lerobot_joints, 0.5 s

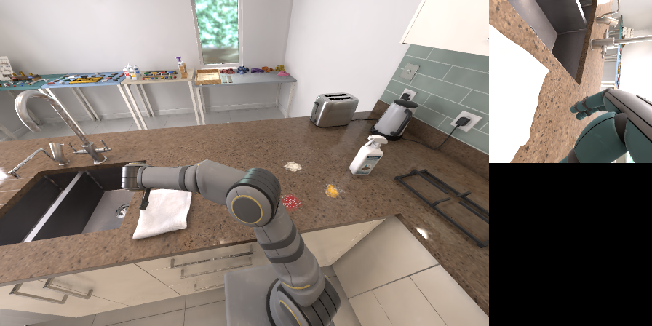R joints -28 34 36 78 -65 52 21, 476 383 139, 41 -41 -82, 62 78 -8, 81, tips 13 -11 103, 18 89 104, 3 90 106. Torso joints 552. Base. Head -9 43. Camera 21 146 619, 72 -12 -68, -16 -99 0
{"j1.pos": -28.0, "j2.pos": 33.9, "j3.pos": 35.5, "j4.pos": 78.3, "j5.pos": -65.1, "j6.pos": 52.3, "j7.pos": 21.1, "grip.pos": 100, "thumb_x.pos": 12.6, "thumb_y.pos": -10.8, "thumb_z.pos": 103.2, "index_x.pos": 17.8, "index_y.pos": 89.3, "index_z.pos": 104.1, "middle_x.pos": 3.4, "middle_y.pos": 89.8, "middle_z.pos": 105.5, "t1.pos": 551.6, "forward.pos": 0.0, "left.pos": 0.0, "turn_left.pos": 0.0, "pan.pos": -9.3, "tilt.pos": 43.0}

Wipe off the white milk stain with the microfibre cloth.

{"j1.pos": -27.6, "j2.pos": 35.3, "j3.pos": 35.7, "j4.pos": 74.9, "j5.pos": -56.8, "j6.pos": 52.0, "j7.pos": 38.7, "grip.pos": 100, "thumb_x.pos": 12.5, "thumb_y.pos": -11.2, "thumb_z.pos": 103.4, "index_x.pos": 17.7, "index_y.pos": 89.2, "index_z.pos": 104.2, "middle_x.pos": 3.5, "middle_y.pos": 90.0, "middle_z.pos": 105.5, "t1.pos": 551.6, "forward.pos": -0.2, "left.pos": -0.1, "turn_left.pos": 0.0, "pan.pos": -9.3, "tilt.pos": 43.0}
